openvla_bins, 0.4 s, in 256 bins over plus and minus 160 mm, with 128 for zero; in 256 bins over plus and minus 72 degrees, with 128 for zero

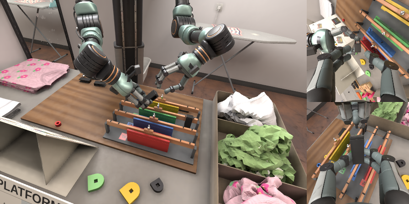R -28 -8 601, 64 47 61, 23 64 -73, 18, tips 0 -18 144, 12 17 146, -12 17 146. L 38 -55 580, -74 61 30, 64 47 61, 32, tips 0 25 146, 12 -24 147, -12 -24 147. Base. Camera 1397, 6 -76 -64

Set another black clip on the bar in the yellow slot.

129 117 118 128 128 128 6 128 128 128 128 128 128 128 128 128 128 116 119 128 128 128 66 128 128 128 128 128 128 128 128 128 128 128 128
